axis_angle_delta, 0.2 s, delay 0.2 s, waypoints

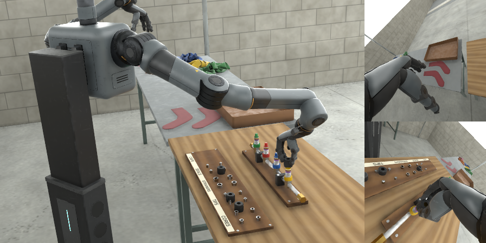R 356 -622 135, 0 -1 -100, 32 95 -1, 23, tips 17 26 123, 25 64 125, 6 66 124, -14 43 56. L 560 230 531, 0 0 -100, -100 0 0, 96, tips 17 13 122, 29 -106 123, 6 -107 125, -18 -107 121. Base. Camera -1036 -1279 841, 73 59 -34, 61 -79 -7

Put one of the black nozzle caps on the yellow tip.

right position: -0.1 0.0 -2.6; gripper: 0.9; thumb: 0.1 1.4 -0.4; index: -0.1 -0.8 -0.2; middle: 0.0 -0.7 -0.2; ring: 0.0 0.0 0.0
left position: 0.0 0.0 0.0
base: 0.0 0.0 0.0
